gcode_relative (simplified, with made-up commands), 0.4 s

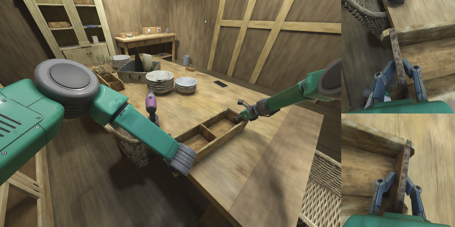R 710 -465 67, 56 17 -81, 50 -85 16, 16. L 449 -21 69, 54 15 -83, 49 -85 16, 16. Base. Head -3 39. Camera 134 -10 595, 77 -4 -64, -5 -100 0

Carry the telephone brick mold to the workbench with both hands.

T1 G91 G1 X-1.3 Y0.1 Z50.1 A0.0 B0.0 C0.0 S0.0
T2 G91 G1 X-1.0 Y-0.7 Z50.8 A0.0 B0.0 C0.0 S0.0
